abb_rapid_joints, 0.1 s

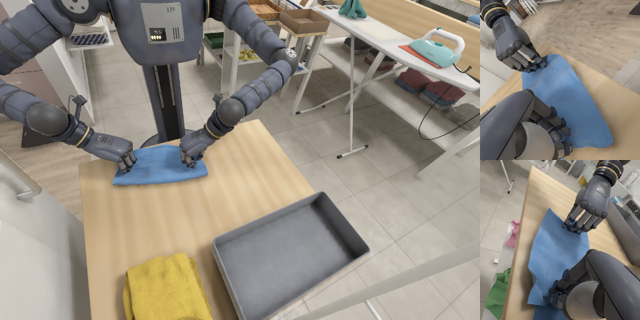R joints 26 66 -36 115 91 -58 -35, 431 -228 820, -1 9 -100, 40 91 8, 0, tips 16 43 124, 22 52 126, 4 44 123, -12 47 122, -28 49 109. L joints 72 23 -85 87 99 -59 -47, 483 -34 816, 1 0 -100, 22 98 0, 5, tips 14 -33 125, 21 -54 126, 4 -52 126, -12 -55 121, -28 -51 109. Torso joints 627. Base. Camera 929 -160 1389, -52 36 -77, 44 89 12
T_ROB_R: MoveAbsJ [25.8,65.6,-36.3,115.1,91.4,-57.8,-34.9], vmax, fine, tool0;
T_ROB_R: g_MoveTo 0.0;
T_ROB_R: Set_thumb [16.0,43.4,123.9];
T_ROB_R: Set_index [22.2,52.4,126.3];
T_ROB_R: Set_middle [4.4,44.2,123.3];
T_ROB_R: Set_ring [-12.3,46.7,121.7];
T_ROB_R: Set_little [-27.9,48.8,109.4];
T_ROB_L: MoveAbsJ [72.0,22.7,-85.0,86.9,99.5,-59.3,-46.8], vmax, fine, tool0;
T_ROB_L: g_MoveTo 4.6;
T_ROB_L: Set_thumb [14.5,-33.1,125.3];
T_ROB_L: Set_index [21.3,-53.6,126.0];
T_ROB_L: Set_middle [3.6,-51.9,126.3];
T_ROB_L: Set_ring [-12.2,-54.6,121.4];
T_ROB_L: Set_little [-27.9,-51.5,109.3];
Set_torso [626.5];
Set_base [0.0,0.0,0.0];

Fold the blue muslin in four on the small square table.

T_ROB_R: MoveAbsJ [25.9,65.4,-36.5,114.8,91.2,-57.9,-34.9], vmax, fine, tool0;
T_ROB_R: g_MoveTo 0.1;
T_ROB_R: Set_thumb [21.1,82.0,100.2];
T_ROB_R: Set_index [17.9,24.4,112.3];
T_ROB_R: Set_middle [4.9,36.9,119.1];
T_ROB_R: Set_ring [-12.3,46.6,121.7];
T_ROB_R: Set_little [-27.8,48.8,109.4];
T_ROB_L: MoveAbsJ [71.8,22.6,-85.1,86.6,99.5,-59.2,-47.1], vmax, fine, tool0;
T_ROB_L: g_MoveTo 0.0;
T_ROB_L: Set_thumb [15.3,-35.4,124.9];
T_ROB_L: Set_index [21.3,-47.6,124.9];
T_ROB_L: Set_middle [3.8,-47.8,125.6];
T_ROB_L: Set_ring [-12.1,-50.6,121.4];
T_ROB_L: Set_little [-27.5,-49.7,109.2];
Set_base [0.2,0.0,0.0];
